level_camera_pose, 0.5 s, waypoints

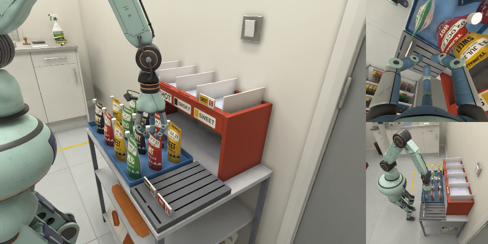R -95 376 678, 1 100 0, 82 0 57, 20, tips 0 -19 147, 16 9 146, -15 9 146. Base. Camera 571, 1 44 90, 100 -2 0
R476594420501600500582500557020t500500500i500500500m500500500 B500500500

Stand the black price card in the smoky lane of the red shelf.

R476622399500600498582501557021
